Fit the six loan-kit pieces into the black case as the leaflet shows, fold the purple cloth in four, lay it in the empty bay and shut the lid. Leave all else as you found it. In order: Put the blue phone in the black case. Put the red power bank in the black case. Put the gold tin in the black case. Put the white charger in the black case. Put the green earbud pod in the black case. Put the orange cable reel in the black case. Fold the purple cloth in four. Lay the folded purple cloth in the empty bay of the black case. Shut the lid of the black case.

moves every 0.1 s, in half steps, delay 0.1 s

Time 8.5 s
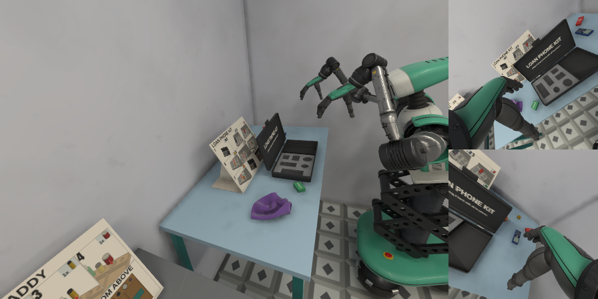C526 R629589579500600499414500552096t515488623i521606624m504606625r487607622l472604602e709597591 L608578461499600500586500448096t515512623i521394624m504394625r487393622l472396602e624592390

hold
R502492500e504488499 L502492500
R503476497e514468499 L503478497e500482500
R505456497500500502500e523444494 L507460496500500502500e504468501
R507442496e524430490 L507446496e505456503
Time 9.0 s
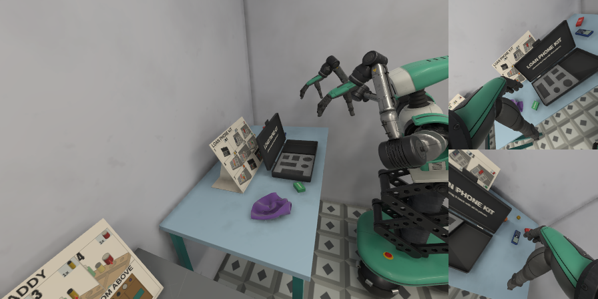C526 R629586579499600500414500552096t515488623i521606624m504606625r487607622l472604602e710595590 L608576460499600500585501448096t515512623i521394624m504394625r487393622l472396602e624591390

R506440499500500502500e520430489 L505442497e507448502
R502454500e516444490 L502454500500500500500e507456502
R498466500e512454491 L498464500e504466501
R496470501e512458491 L496468501e504470501
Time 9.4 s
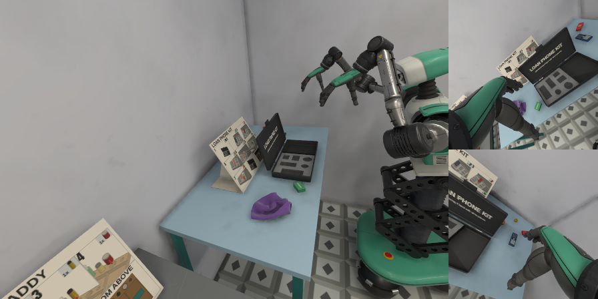C526 R630575579498600500414499552096t515488623i521606624m504606625r487607622l472604602e714581588 L609565460498600500585502448096t515512623i521394624m504394625r487393622l472396602e626581391

R498466500e510456491 L498466500e504466501
R500462500e512450491 L500462500e504464501
R500462500e512448491 L500460500e506460501
R499466502500500500500e510452491 L499464502e505464503
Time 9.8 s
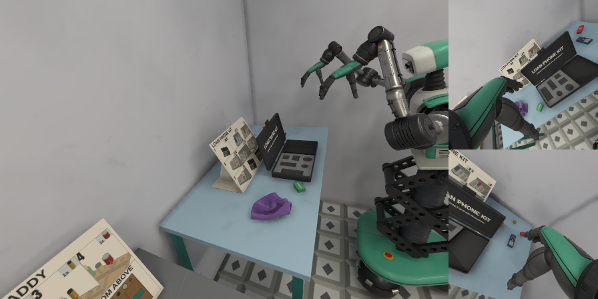C526 R630567579499600500414499552096t515488623i521606624m504606625r487607622l472604602e716572586 L608557460498600500585501448096t515512623i521394624m504394625r487393622l472396602e627574391

R497478503500500498500e508460492 L495476503500500498500e502474501
R497492503e509472496 Le504484499
R496500501 L497498503
L500502500
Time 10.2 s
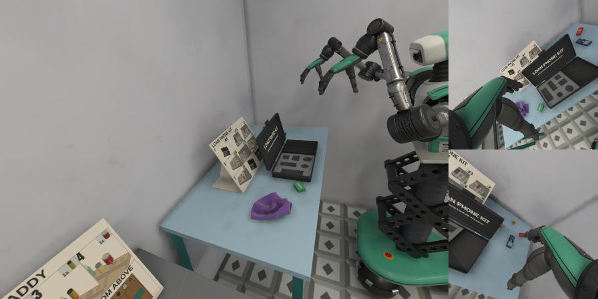C526 R629564579500600500414500552096t515488623i521606624m504606625r487607622l472604602e719563585 L608553461499600500585500448096t515512623i521394624m504394625r487393622l472396602e628569391

hold
hold
R495500487493496504500 L498512500500502500500e507500486
R486502468485492508500 L498532499500504500500e517506467
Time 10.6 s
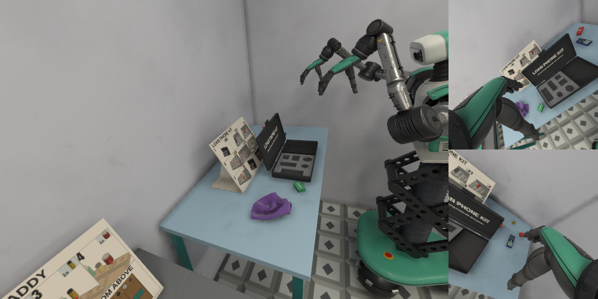C526 R629564579499600499414500551096t515488623i521606624m504606625r487607622l472604602e719563585 L607554461499600500585501448096t515512623i521394624m504394625r487393622l472396602e628569391

R473506441471488515500 L493562498500510500500e529522450
R462506414458482523500 L489586499500514500500
R458498389439478527500 L485606499500516500500
R460486370423476531500 L484616500500518500500
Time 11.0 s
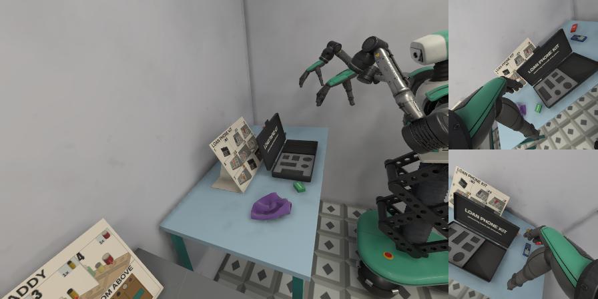C526 R623565565489596476409500542096t515488623i521606624m504606625r487607622l472604602e717568585 L606568461500600500581500442096t515512623i521394624m504394625r487393622l472396602e633573383

R471464367411478530500 L484622500500518500500
R485444374403480526500 L485622499500518500500
R501422395398484521500 L486622501500520502500
R510410417395486518500 L484622502502520501500
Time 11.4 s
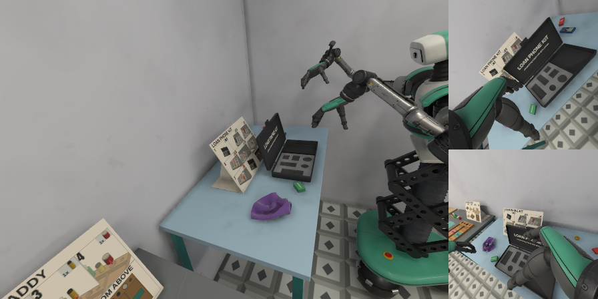C526 R617556537481561423404503527096t515488623i521606624m504606625r487607622l472604602e714580585 L603593461500600499573499432096t515512623i521394624m504394625r487393622l472396602e643577371

R516400447392488512500 L484624500502520500500
R520396472390490506500 L485624499500518500500
R522396507388490499500 L485616499500516500500
R523400535387490495500 L485602499500516502500
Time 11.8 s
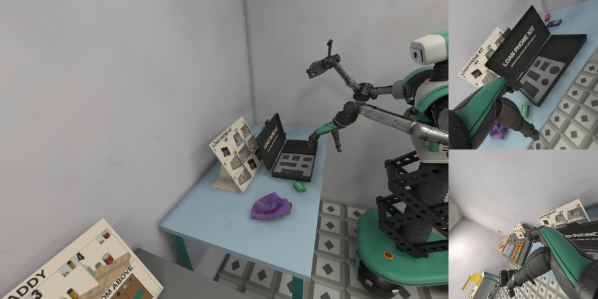C526 R621533526486492401402512513096t515488623i521606624m504606625r487607622l472604602e712594582 L600618461500600499563499422096t515512623i521394624m504394625r487393622l472396602e650578365

R520412563387490491500 L490576500500512502500
R515428587386490489500 L494550499500508502500
R510452609387490485500 L498524500
R505474622388490482500
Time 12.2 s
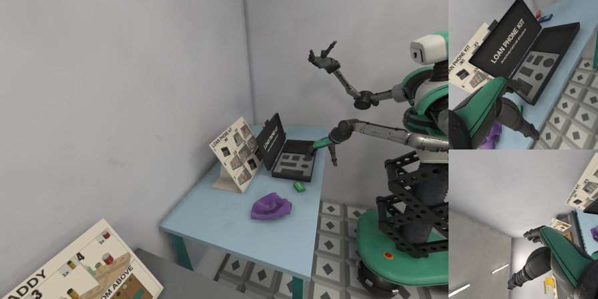C526 R624514542488425435403522492096t515488623i521606624m504606625r487607622l472604602e713606578 L598633461500600500556500417096t515512623i521394624m504394625r487393622l472396602e649579365

R501500631388490478500
R496524633389490476500 L500498500
R493556631390490473500
R493582629392490473500e577460539
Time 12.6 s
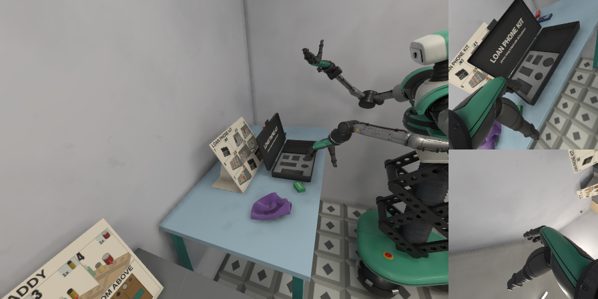C526 R623515571476403503408522468096t515488623i521606624m504606625r487607622l472604602e723607583 L598633461500600500557500418096t515512623i521394624m504394625r487393622l472396602e649579365

R490610618394492471500e563478524
R490628601395492468500
R495646580397492466500
R503658561398492463500
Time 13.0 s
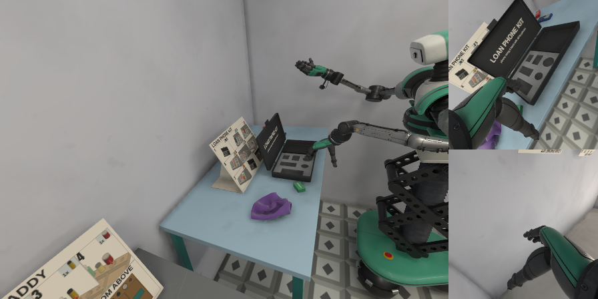C526 R621539596456437564414509450096t515488623i521606624m504606625r487607622l472604602e737601589 L598633461500600500557500418096t515512623i521394624m504394625r487393622l472396602e649579365

R512668534400492461500
R522672513402492460500
R534672488405494457500
R546668468408494455500
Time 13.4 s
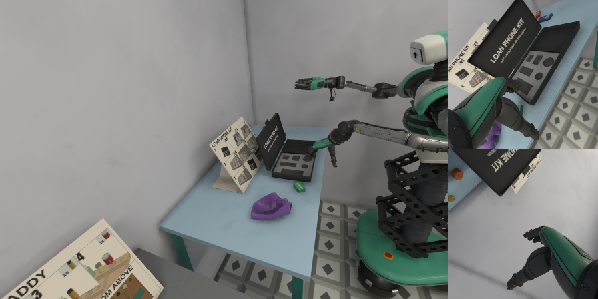C526 R623577603443504582418494444096t515488623i521606624m504606625r487607622l472604602e748599591 L598633461500600500557500418096t515512623i521394624m504394625r487393622l472396602e649579365

R561658446412492452500
R572648433415492449500
R587632419419492446500
R599618410425492444500
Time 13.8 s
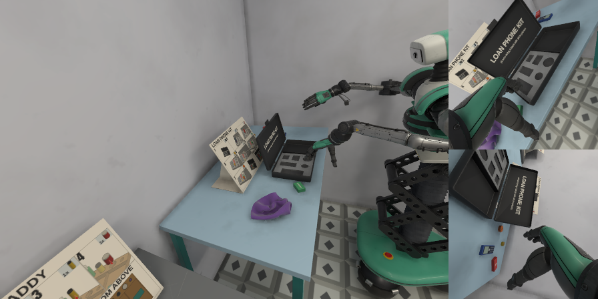C526 R637611591453567558417489445096t515488623i521606624m504606625r487607622l472604602e759596591 L598633461500600500557500418096t515512623i521394624m504394625r487393622l472396602e649579365

R610596405431490445500
R613576406437488445500
R604552421449488451500
R588534437461490460500
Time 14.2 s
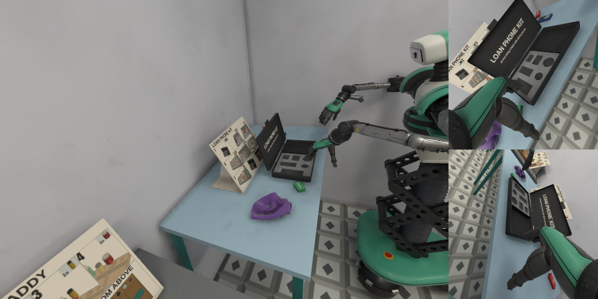C526 R660631570482597517418495443096t515488623i521606624m504606625r487607622l472604602e768591590 L598633461500600500557500418096t515512623i521394624m504394625r487393622l472396602e649579365

R562518458475492473500
R537508476486494483500
R516502490494496491500
hold
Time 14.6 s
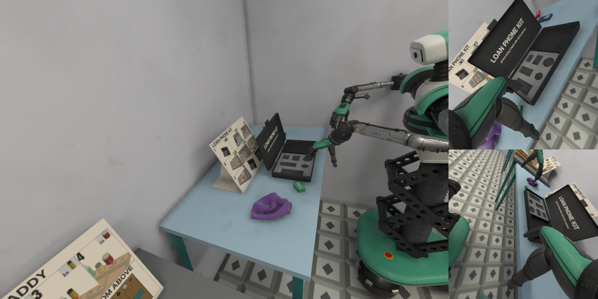C526 R672635562499600501420500439096t515488623i521606624m504606625r487607622l472604602e773588589 L598633461500600500557500418096t515512623i521394624m504394625r487393622l472396602e649579365

hold
hold
hold
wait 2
Re500514498
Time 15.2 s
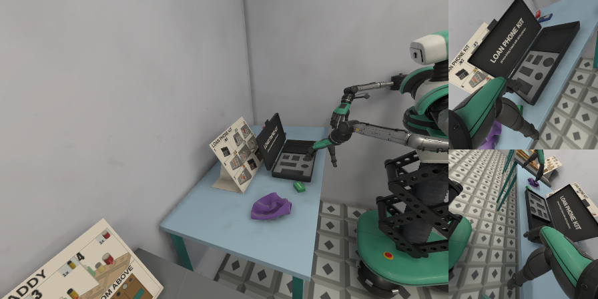C526 R672635562500600500421500439096t515488623i521606624m504606625r487607622l472604602e773588589 L598633461500600500557500418096t515512623i521394624m504394625r487393622l472396602e649579365

Re499526496
Re499536494
Re496540493
Re498546490
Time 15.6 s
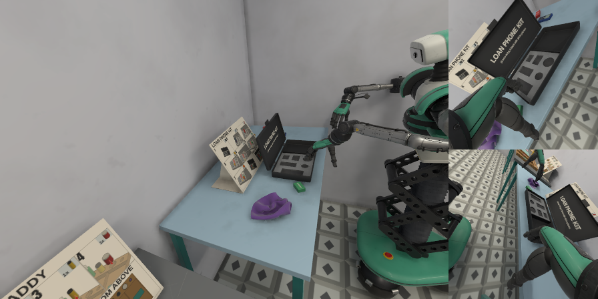C526 R672635562500600500421500439096t515488623i521606624m504606625r487607622l472604602e772593588 L598633461500600500557500418096t515512623i521394624m504394625r487393622l472396602e650579365

Re495556487
Re489566482
R500500500e484578477
R499498502500500500500e478582470
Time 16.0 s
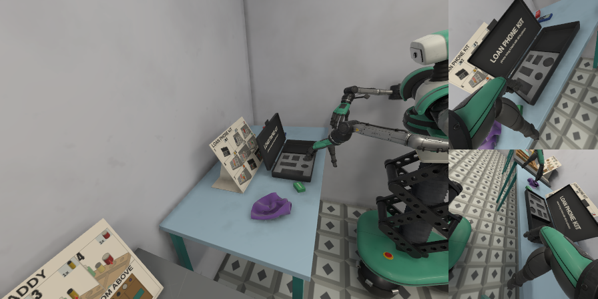C526 R672635562500600500421500439096t515488623i521606624m504606625r487607622l472604602e771604586 L598633461500600500557500418096t515512623i521394624m504394625r487393622l472396602e649579365

Re472586464
Re465584457
Re459582452
Re457572453
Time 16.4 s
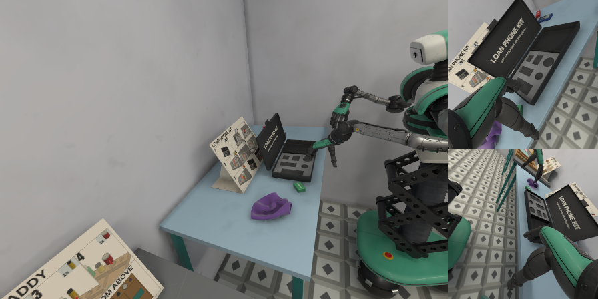C526 R672635562500600500421499439096t515488623i521606624m504606625r487607622l472604602e766621578 L598633461500600500557500418096t515512623i521394624m504394625r487393622l472396602e649579365

Re470546468
hold
R500498500
R500498500500502500500
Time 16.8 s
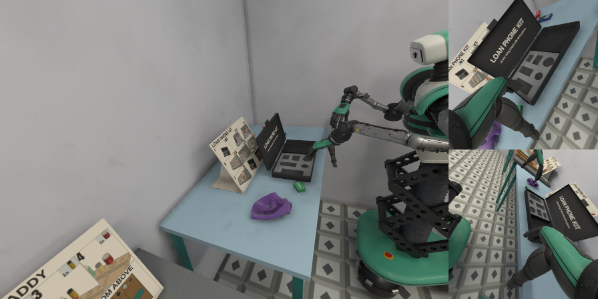C526 R672635562500600500421500439096t515488623i521606624m504606625r487607622l472604602e760631571 L598633461500600500557500418096t515512623i521394624m504394625r487393622l472396602e649579365

hold
R500500500500500500500 B500500501
B502498507
B506494518
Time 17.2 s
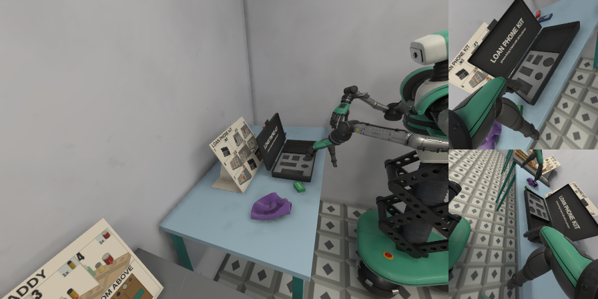C526 R672635562500600500421500439096t515488623i521606624m504606625r487607622l472604602e760630572 L598633461500600500557500418096t515512623i521394624m504394625r487393622l472396602e650579365

R500500500 B510490530
B514486540
B518483550
B521480560
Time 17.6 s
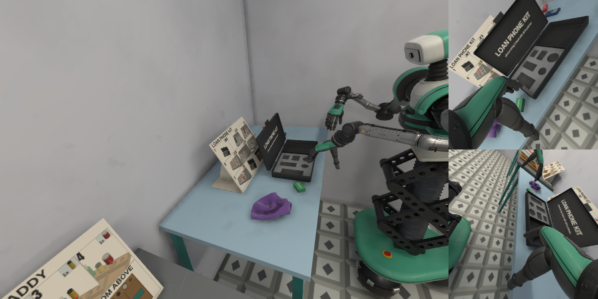C526 R662635562500600500427500432096t515488623i521606624m504606625r487607622l472604602e751630578 L597633454500600500564500423096t515512623i521394624m504394625r487393622l472396602e656579364

B523478569
B526476575
B528474580
B529473583
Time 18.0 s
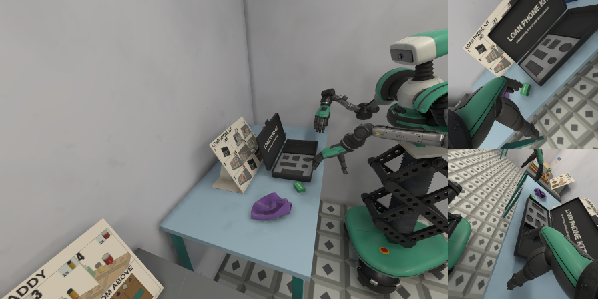C526 R640635559500600500441500419096t515488623i521606624m504606625r487607622l472604602e726630592 L598633441499600500578500437096t515512623i521394624m504394625r487393622l472396602e672579364

B529473584
B530474584
B529474582
B527475578
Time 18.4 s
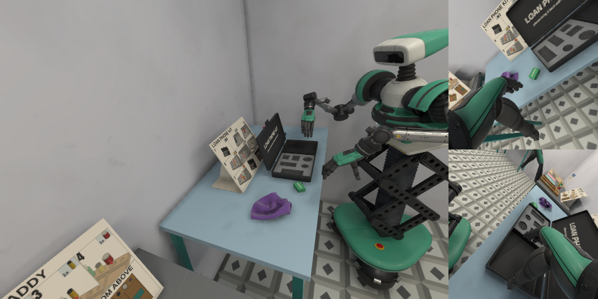C526 R616635551500600500462500407096t515488623i521606624m504606625r487607622l472604602e691630603 L602633426500600500591500458096t515512623i521394624m504394625r487393622l472396602e693579369

B525477572
B523479565
B519481557
B516484548
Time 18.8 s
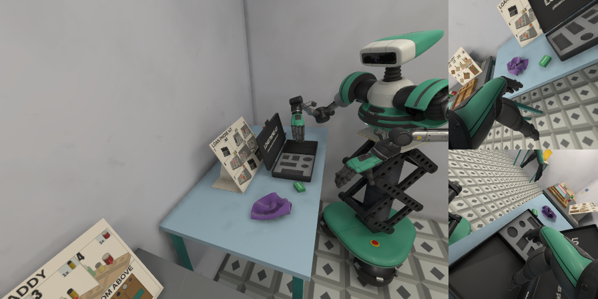C526 R597635539500600500481500402096t515488623i521606624m504606625r487607622l472604602e659630605 L608633414500600500597500476096t515512623i521394624m504394625r487393622l472396602e709579376

B512488537
B509491525
B504495513
hold
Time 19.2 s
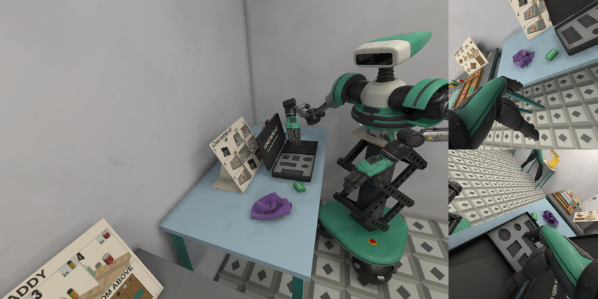C526 R588635532500600500491500400096t515488623i521606624m504606625r487607622l472604602e642630603 L612633409500600500599500486096t515512623i521394624m504394625r487393622l472396602e717579381

hold
hold
hold
hold
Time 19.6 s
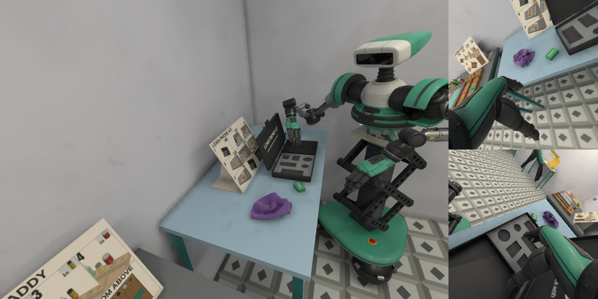C526 R589635532500600500491500400096t515488623i521606624m504606625r487607622l472604602e641630603 L613633408500600500599500486096t515512623i521394624m504394625r487393622l472396602e718579382

hold
Rr500498500
Ri501500500m501500500r500475500l501490505
Ri502500500m502500500r501445484l504460505
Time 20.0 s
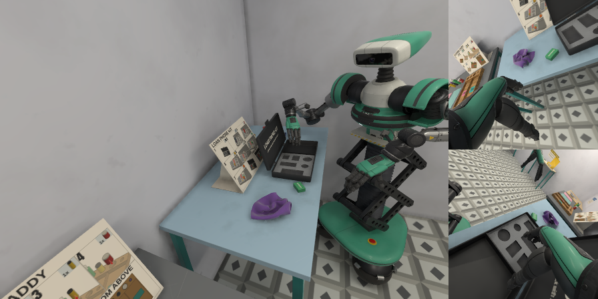C526 R589635532500600500491500400096t515488623i521606624m504606625r488604622l472604602e641630603 L612633409500600500599500486096t515512623i521394624m504394625r487393622l472396602e718579382

Ri502500500r502442458l507438483
Rr502463447l506449456
Rl503477457
Rl500498475
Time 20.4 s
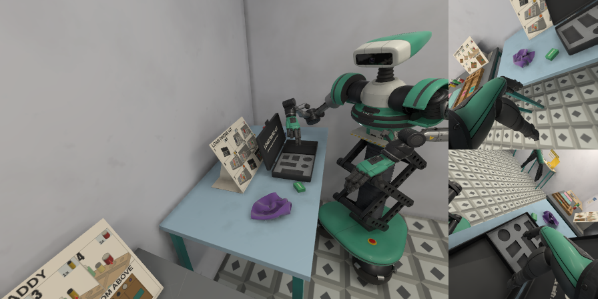C526 R589635532500600500491500400096t515488623i523606624m506606625r490540574l479538575e641630603 L612633409500600500599500486096t515512623i521394624m504394625r487393622l472396602e718579382

Rr500501497l500501494
R501500504t500503501i501494501m500497500r500500499l500501496
R508504515500502500500t500509501i501488501m500491500
R516508531500504500500t500511501i500488501m500488500
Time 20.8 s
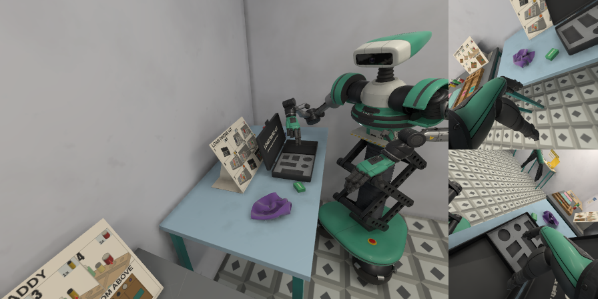C526 R589635532500600500491500400096t515489624i524601625m506604625r490540567l478539561e641630603 L612633409500600500599500486096t515512623i521394624m504394625r487393622l472396602e718579382

R528512557500506500500i500495500m500489500
R540512579500508500500t500504500i500497500m500495500
R550510595500508500500i500499500m500499500e598510523
R554506604502508500500t500509501i500495500m500497500r500501498l501500499e603514510
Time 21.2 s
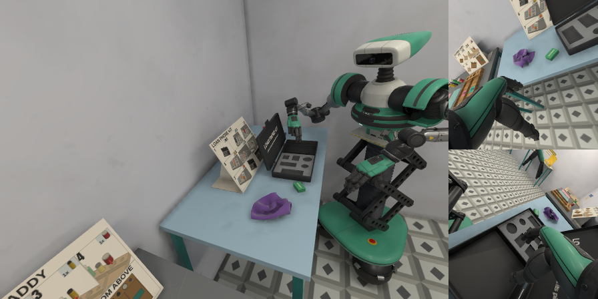C526 R595638545500600499486499401078t515500624i524592626m506593625r490540566l478539560e653631609 L612633409500600500599500486096t515512623i521394624m504394625r487393622l472396602e718579382

R556504610501510498500t500502500i500499500m500499500r500501500l501500500e607498515
R556502612501510498500t500506500i500498500m500497500r500500499l501500500e605482517
R556500612501508498500t500498500i500502500m501500500r500500501e601470518
R554500612503508497500t500498500e596462515
